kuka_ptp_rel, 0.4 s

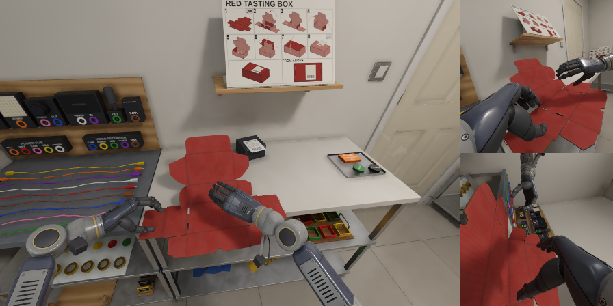R joints 70 21 -88 107 60 -29 -79, 531 -50 900, 82 20 -54, 14 85 52, 96, tips 21 -8 124, 21 106 124, 4 108 125, -12 109 121, -29 105 102. L joints 73 33 -63 92 95 -68 -35, 492 182 894, 11 -69 -72, -77 40 -50, 43, tips 15 -18 125, 21 -76 125, 4 -76 125, -12 -77 122, -27 -79 109. Torso joints 519. Base. Head -7 36. Camera 120 -10 1397, 81 -10 -58, -12 -99 0

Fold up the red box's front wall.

R: PTP_REL {A1 -12.37, A2 9.20, A3 11.11, A4 -1.11, A5 -1.91, A6 -11.75, A7 14.73}
R: GRIP(75.2)
R: SET_thumb({thumb_x -2.1, thumb_y 16.3, thumb_z 1.2})
R: SET_index({index_x 0.1, index_y -14.4, index_z 1.0})
R: SET_middle({middle_x 0.1, middle_y -13.4, middle_z 0.1})
R: SET_ring({ring_x -0.3, ring_y -13.8, ring_z 0.2})
R: SET_little({little_x 0.7, little_y -10.2, little_z 5.3})
L: PTP_REL {A1 6.43, A2 -6.84, A3 -3.32, A4 7.76, A5 -5.09, A6 -1.96, A7 -4.32}
L: GRIP(43.6)
